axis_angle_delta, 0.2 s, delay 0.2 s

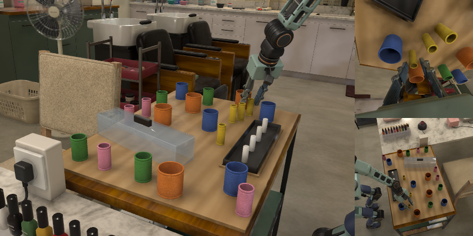R 484 -258 67, 28 -35 -89, 77 64 -1, 40. Base. Camera 231 885 443, 40 -84 -37, -90 -44 4

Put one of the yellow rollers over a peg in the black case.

position: 0.0 0.0 -1.0; rotation: -0.13 -0.99 0.03 0.5; gripper: 0.1
